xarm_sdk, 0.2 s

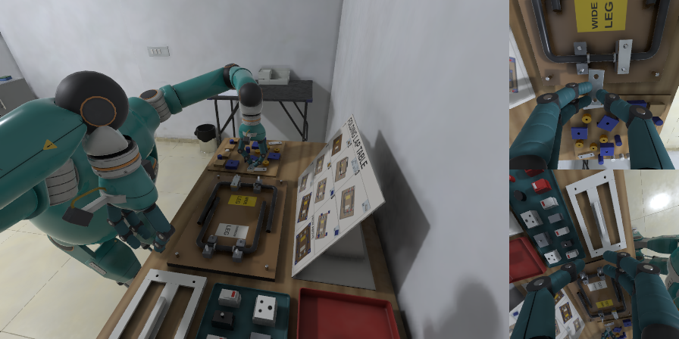R 406 -345 238, 0 0 -100, -97 25 0, 26, tips 0 -22 145, 12 21 147, -12 20 147. L 481 147 101, -1 1 -100, -100 9 1, 5, tips 0 11 145, 12 -11 146, -12 -11 146. Base. Camera 647 -591 563, -18 82 -55, 98 19 -4
right.set_servo_cartesian([405.9, -345.0, 238.1, -179.9, 0.1, -104.5])
right.set_gripper_position(173)
right.move_thumb(0.0, -22.1, 145.0)
right.move_index(11.5, 21.0, 146.6)
right.move_middle(-11.5, 20.5, 146.6)
left.set_servo_cartesian([481.1, 147.2, 100.8, 179.7, 0.3, -94.9])
left.set_gripper_position(35)
left.move_thumb(0.0, 11.3, 144.7)
left.move_index(11.5, -11.0, 145.8)
left.move_middle(-11.5, -11.0, 145.9)
base.move(0.0, 0.0, 0.0)

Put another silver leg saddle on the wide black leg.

right.set_servo_cartesian([406.0, -344.9, 238.2, -179.9, 0.2, -104.5])
right.move_thumb(0.0, -22.2, 145.0)
right.move_index(11.5, 20.6, 146.7)
right.move_middle(-11.5, 20.8, 146.7)
left.set_servo_cartesian([500.4, 115.5, 94.8, 179.7, 0.3, -90.9])
left.set_gripper_position(0)
left.move_thumb(0.0, 1.2, 140.3)
left.move_index(11.5, -3.3, 142.9)
left.move_middle(-11.5, -3.3, 142.9)
base.move(0.1, 0.2, 0.0)
